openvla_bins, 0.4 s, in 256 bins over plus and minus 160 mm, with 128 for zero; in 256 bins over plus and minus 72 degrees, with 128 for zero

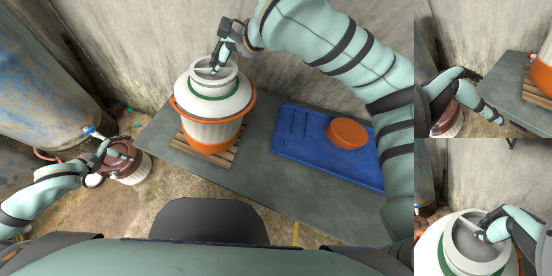R 18 -189 383, -45 46 76, -10 -87 48, 2, tips 14 31 104, 18 46 104, 3 45 105. L -286 36 513, 64 10 77, 43 78 -46, 81, tips 13 11 103, 18 -88 104, 3 -90 105. Base. Camera 1340, 0 -50 -87

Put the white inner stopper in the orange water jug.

128 134 138 128 128 128 0 128 131 125 128 126 126 128 127 126 128 128 128 128 128 128 255 128 128 128 128 128 128 128 128 128 128 128 128
